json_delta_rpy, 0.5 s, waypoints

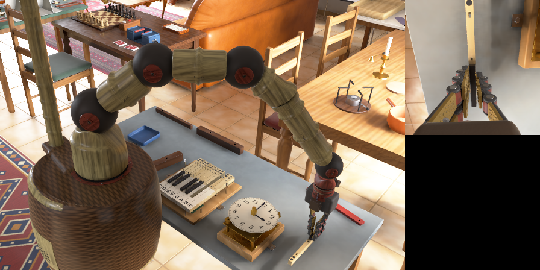R 555 -446 69, 1 0 -100, -15 99 0, 10. Base. Camera -385 -969 1095, 54 64 -54, 77 -64 2

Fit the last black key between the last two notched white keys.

{"arm": {"position": {"x": -17.9, "y": 54.0, "z": 99.7}, "rotation": {"roll": 0.1, "pitch": 0.2, "yaw": 5.4}, "grip": 0.00}, "base": {"forward": 0.1, "left": 0.0, "turn_left": 0.0}}
